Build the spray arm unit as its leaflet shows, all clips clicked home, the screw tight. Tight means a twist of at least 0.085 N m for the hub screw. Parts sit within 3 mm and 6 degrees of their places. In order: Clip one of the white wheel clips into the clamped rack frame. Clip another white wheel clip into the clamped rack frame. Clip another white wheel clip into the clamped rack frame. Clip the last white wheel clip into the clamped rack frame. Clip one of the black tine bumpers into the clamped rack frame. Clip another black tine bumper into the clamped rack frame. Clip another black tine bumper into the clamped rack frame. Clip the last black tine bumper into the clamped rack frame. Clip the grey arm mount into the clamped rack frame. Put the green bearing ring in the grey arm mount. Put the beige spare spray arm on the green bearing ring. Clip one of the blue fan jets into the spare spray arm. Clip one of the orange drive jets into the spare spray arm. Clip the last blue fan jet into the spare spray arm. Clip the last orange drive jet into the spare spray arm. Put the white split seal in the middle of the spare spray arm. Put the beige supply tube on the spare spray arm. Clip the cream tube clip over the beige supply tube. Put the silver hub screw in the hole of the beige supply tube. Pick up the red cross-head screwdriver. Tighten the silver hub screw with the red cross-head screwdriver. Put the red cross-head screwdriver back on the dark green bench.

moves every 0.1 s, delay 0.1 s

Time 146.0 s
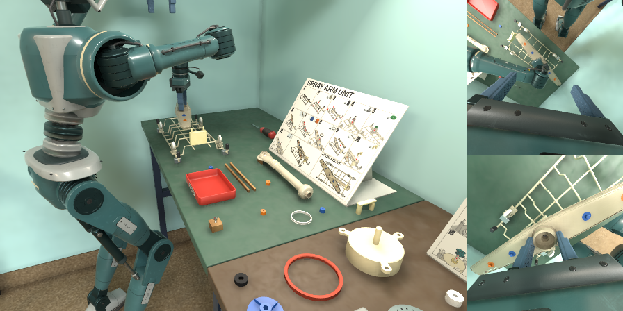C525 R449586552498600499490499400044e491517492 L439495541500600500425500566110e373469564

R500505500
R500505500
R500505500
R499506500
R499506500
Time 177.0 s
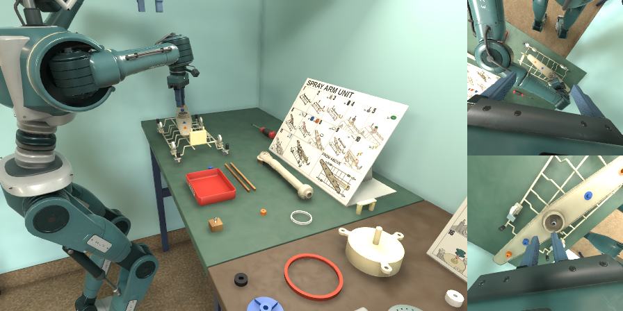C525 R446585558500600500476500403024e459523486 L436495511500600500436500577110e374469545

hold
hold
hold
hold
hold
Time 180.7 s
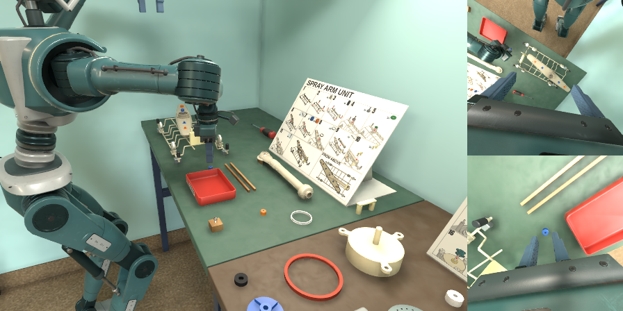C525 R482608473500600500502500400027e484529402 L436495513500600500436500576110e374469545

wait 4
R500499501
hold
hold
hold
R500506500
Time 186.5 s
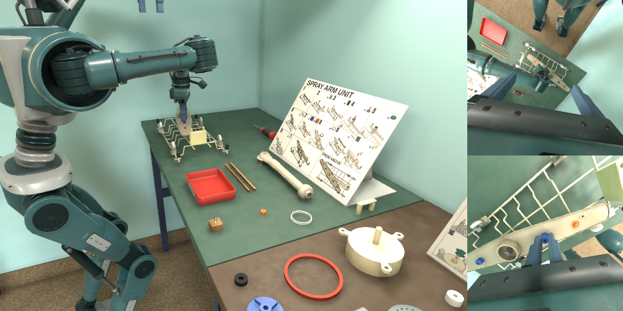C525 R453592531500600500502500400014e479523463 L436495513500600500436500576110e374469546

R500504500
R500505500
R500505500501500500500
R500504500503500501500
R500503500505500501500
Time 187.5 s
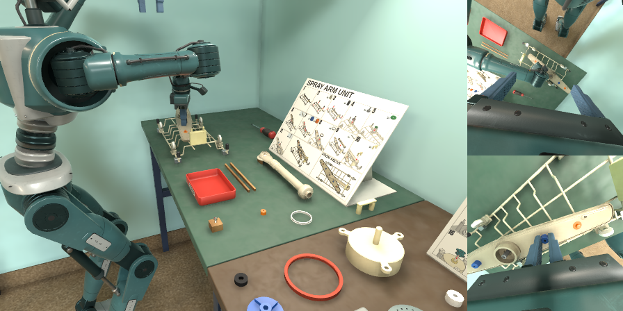C525 R453596531498599510502510401014e482526458 L436495513500600500436500576110e374469546

hold
hold
R501500499497500500500
R501498498494500499500
R501496498492500499500
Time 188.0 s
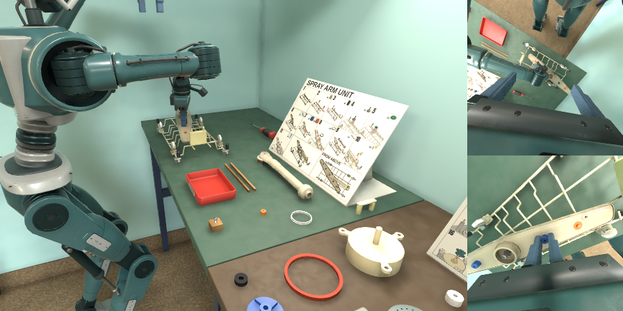C525 R453597531497599511502511401014e481526458 L436495513500600500436500576110e374469546

R500495498492500499500
R501496499493500499500
R500498499495500499500
hold
R500500499499500499515
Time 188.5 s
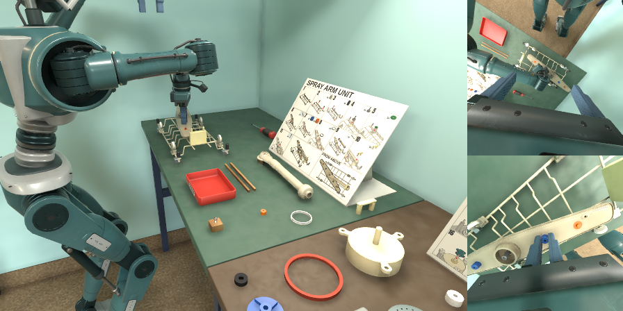C525 R453595531499600501502501400014e479525462 L436495513500600500436500576110e374469546

R500500499499500499511
R500500499
hold
hold
R500498500
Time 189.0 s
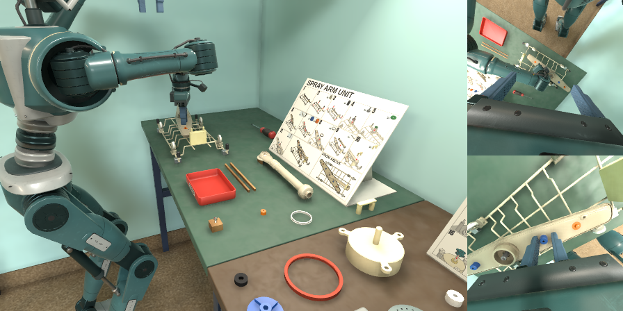C525 R453595531500600499502499400025e479525463 L436495513500600500436500576110e374469546

R500495500
R500491500
R501488499500500500503
R503487496
R506486490
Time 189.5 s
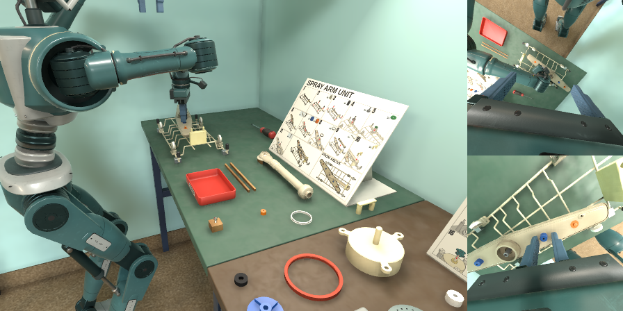C525 R453592531500600499502499400028e479523462 L436495513500600500436500576110e374469546

R513488478e510489475
R519490467
R524492458
R526493454
R527495453
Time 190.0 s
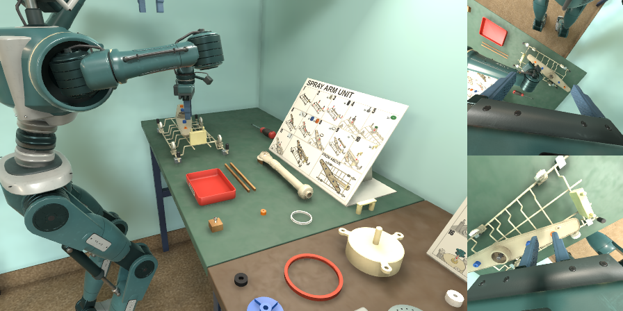C525 R460585518500600500502500400028e484519448 L436495513500600500436500576110e374469546

R528496453
R528498452
R527501452
R526505453e495503450
R527508453
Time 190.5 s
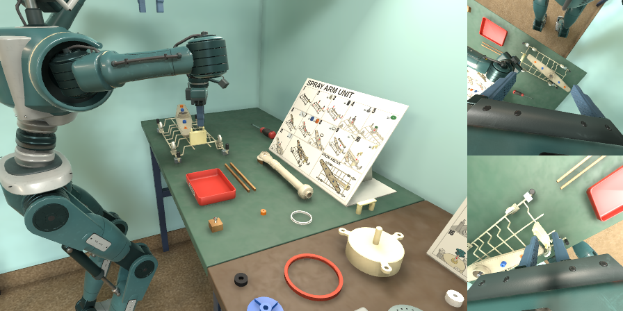C525 R474584492499600500502500400028e487520419 L436495513500600500436500576110e374469546

R527510454
R526512453
R526513453
R527513453
R527513453
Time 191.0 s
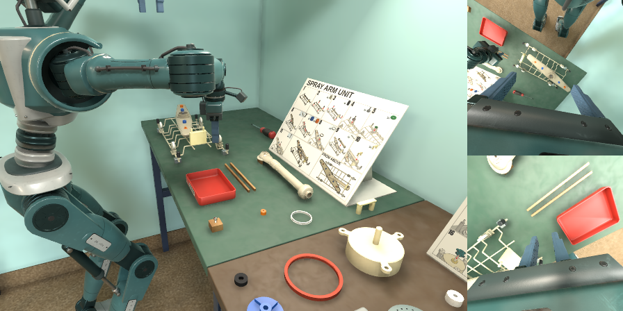C525 R488589468499600500502500400028e481524394 L436495513500600500436500576110e374469545

R527512453
R527512453
R526512454
R526513453
R526512454
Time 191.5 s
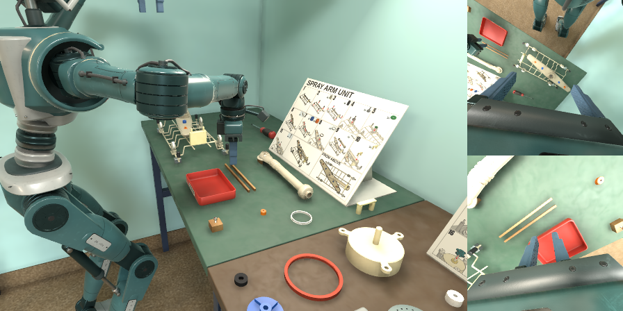C525 R502596443499600500502500400028e470529377 L436495513500600500436500576110e374469545

R526512454
R526513454
R525513456
R523513459
R517512470
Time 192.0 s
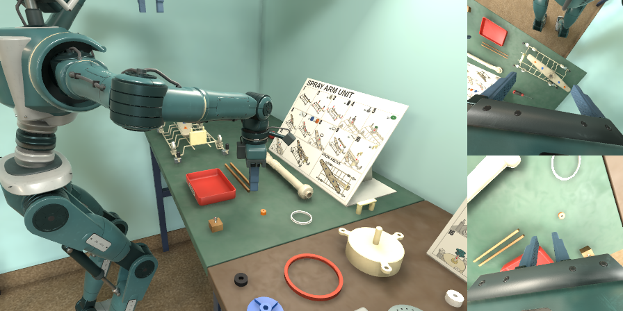C525 R517603417499600501502501400028e462531369 L436495513500600500436500576110e374469545

R511511481
R505509491
R501506498
hold
hold
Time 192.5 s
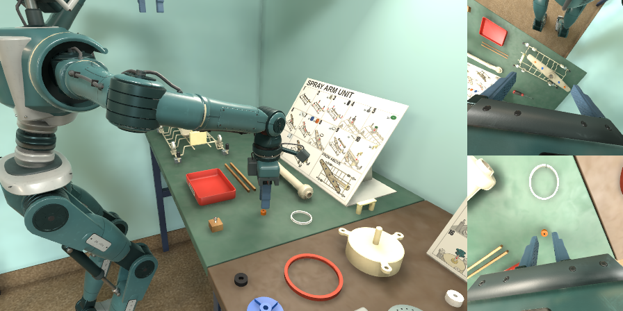C525 R521608409499600501502501400028e462531369 L436495513500600500436500576110e374469545

hold
R500505501
R500510501499500500500
R499515501
R499517501
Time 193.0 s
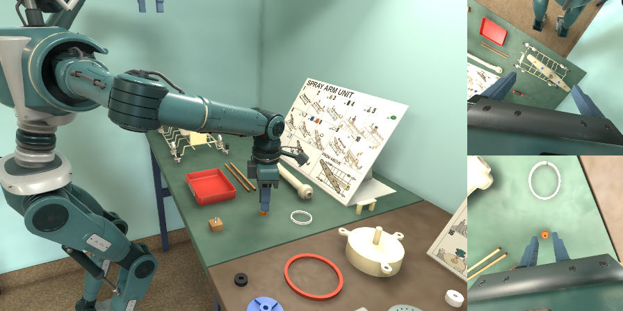C525 R520611410500600500502500400028e463531369 L436495513500600500436500576110e374469545

R500513500500500499500
R500508500
hold
hold
hold
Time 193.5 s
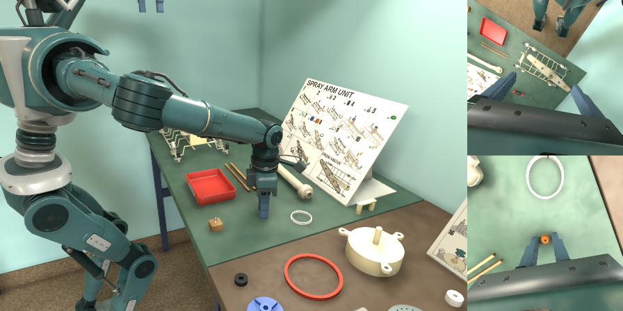C525 R520616410500600499502499400028e464532371 L436495513500600500436500576110e374469545

R500500500500500500472
hold
hold
hold
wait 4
R500496500
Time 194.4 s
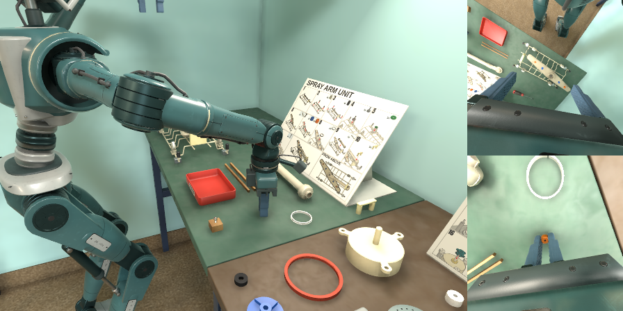C525 R520616410500600499502499400014e464532371 L436495513500600500436500576110e374469545

R500492500
R500485500
R500479501
R498477503
R495477508
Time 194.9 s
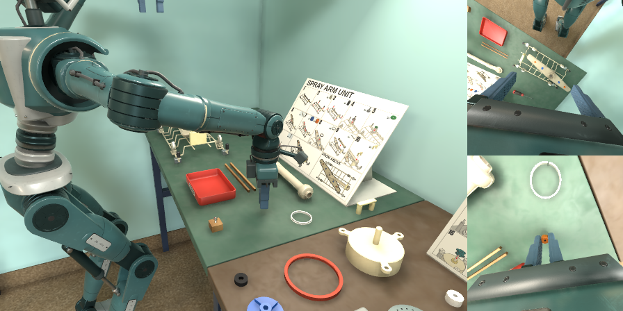C525 R520609410500600500502500400014e462531369 L436495513500600500436500576110e374469545

R488480520
R481484531
R476487538
R473488543
R472489545
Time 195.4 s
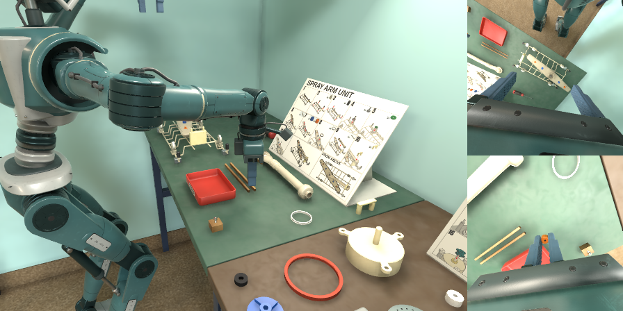C525 R510599427501600499502499400014e463530370 L436495513500600500436500576110e374469545

R472489545501500501500
R472489545
R472489545
R472489545e520495525 Le500500500
R472489545e521493528
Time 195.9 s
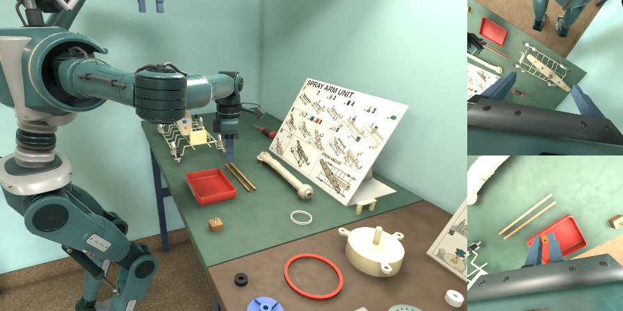C525 R495593450500600499502499400014e472530380 L436495513500600500436500576110e374469545

R472488545e521493532
R472488545501500500500e520494535
R472488545
R472489545
R472489545
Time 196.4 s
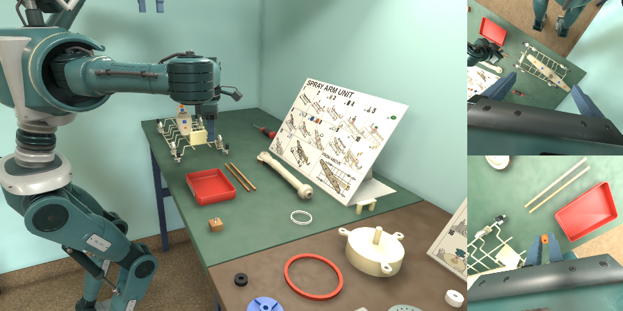C525 R481587474500600500502500400014e483526400 L436495513500600500436500576110e374469545

R473489544
R472490545e510491548
R471493546e506490553
R472498545
R472503544501500501500
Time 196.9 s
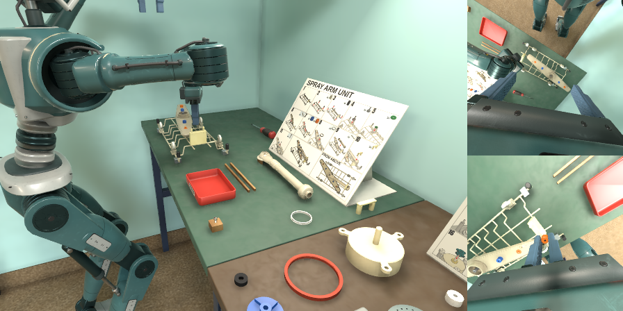C525 R468583496500600499502499400014e488523421 L436495513500600500436500576110e374469545

R474508542
R476512538
R482514528
R490513516
R496509507
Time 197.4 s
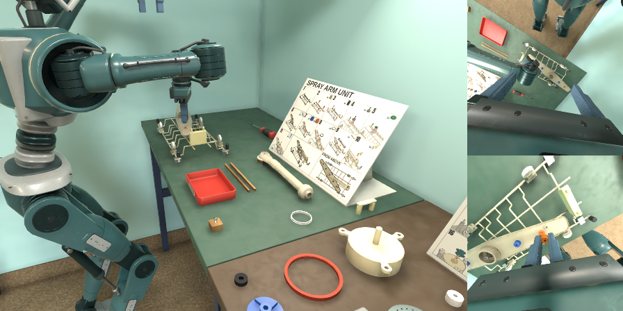C525 R456588515500600500502500400014e485525447 L436495513500600500436500576110e375469545

R499505502
R500503500
hold
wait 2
R500501500
R501503501
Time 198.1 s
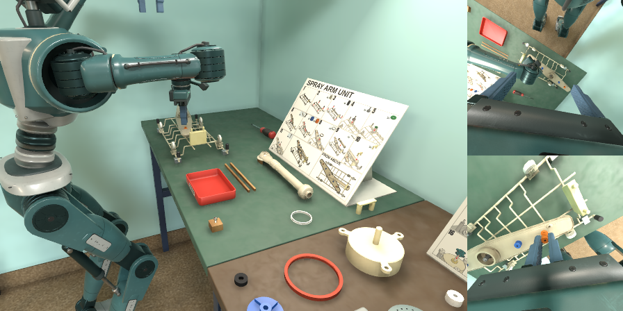C525 R456590515500600500502500400014e485526447 L436495513500600500436500576110e374469545

R502505501
R501505500
R500505500
R500505500
R500505500
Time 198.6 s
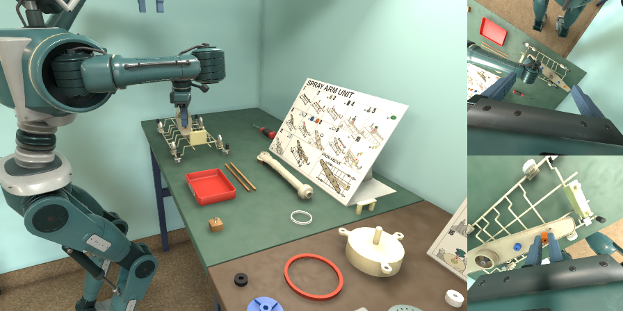C525 R456592515500600500502500400014e485528447 L436495513500600500436500576110e374469545

R500505500
R500505500
R500504500502500500500
R500504500503500501500
R500504500504500501500
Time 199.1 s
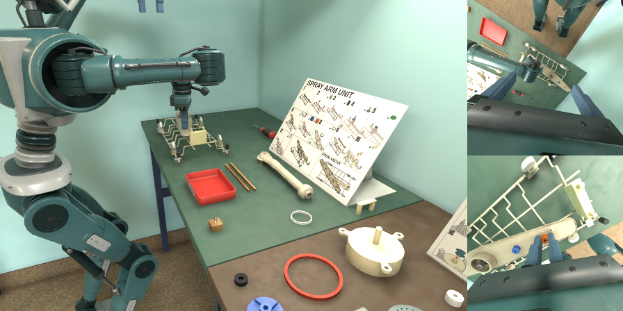C525 R456595515500600502502502400014e486529446 L436495513500600500436500576110e374469545

R500504500504500501500
R500504500503500501500
R500504500503500501500
R500504500503500501500
R500504500503500500500
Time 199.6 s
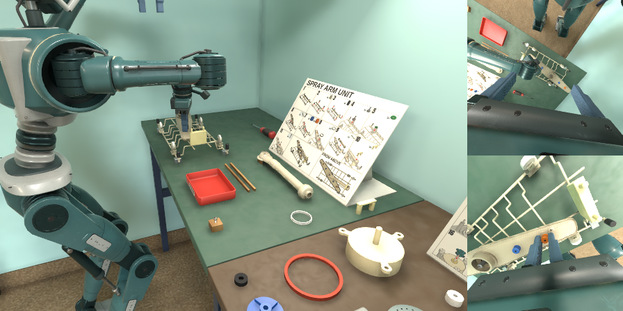C525 R456597515498600508502508400014e486531444 L436495513500600500436500576110e374469545

R500504500504500500500
R500504500503500501500
R500504500
hold
hold
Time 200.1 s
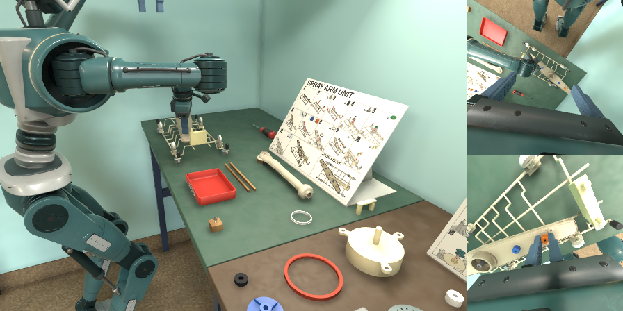C525 R456599515497599513502513401014e487532441 L436495513500600500436500576110e374469545

hold
R501499500499500499500
R501496500498500499500
R500493500495500499500
R500491500493500498500
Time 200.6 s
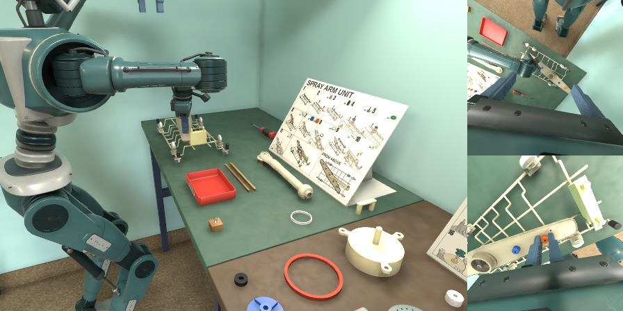C525 R456598515498599510502510401014e487532442 L436495513500600500436500576110e374470545

R500492501494500498500
R499494500496500499500
R497496500497502500500
R494498499498505500500
R489499499500508500500
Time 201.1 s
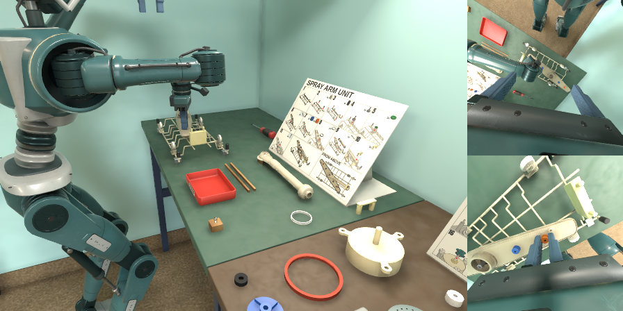C525 R455595515500600500499500400014e485529448 L436495513500600500436500576110e374469545

R487500498501510500500
R488500499500509500500
R491500500500507500500
R495500500
hold
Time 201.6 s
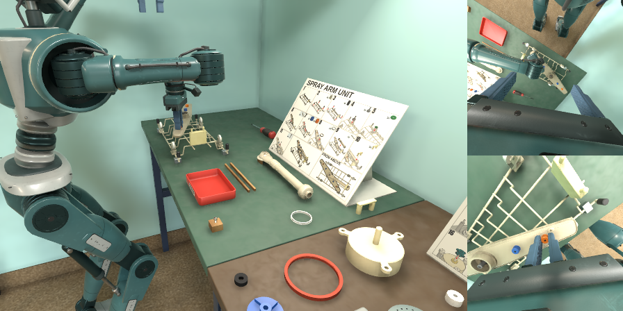C525 R450594515500600501485501401014e485529449 L436495513500600500436500576110e374469545

hold
R500500500
R500500500500500500514
R500500500500500500511
hold
hold
